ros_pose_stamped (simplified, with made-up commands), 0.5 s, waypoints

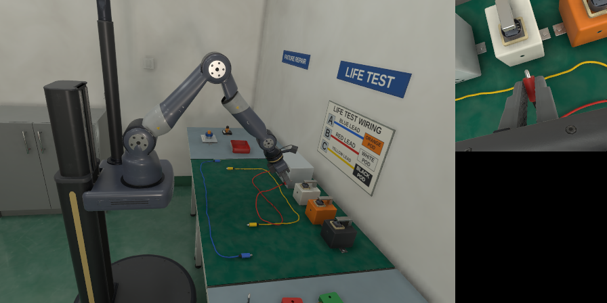R 655 -16 113, 54 -1 -84, -1 -100 0, 13. Base. Camera 184 -938 665, 19 89 -40, 98 -17 8
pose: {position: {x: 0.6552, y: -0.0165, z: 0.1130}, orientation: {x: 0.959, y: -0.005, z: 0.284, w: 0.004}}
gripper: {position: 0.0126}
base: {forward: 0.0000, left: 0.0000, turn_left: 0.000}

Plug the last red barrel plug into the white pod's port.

pose: {position: {x: 0.6673, y: -0.0166, z: 0.1130}, orientation: {x: 0.959, y: -0.007, z: 0.284, w: 0.004}}
gripper: {position: 0.0005}
base: {forward: 0.0001, left: 0.0001, turn_left: 0.000}
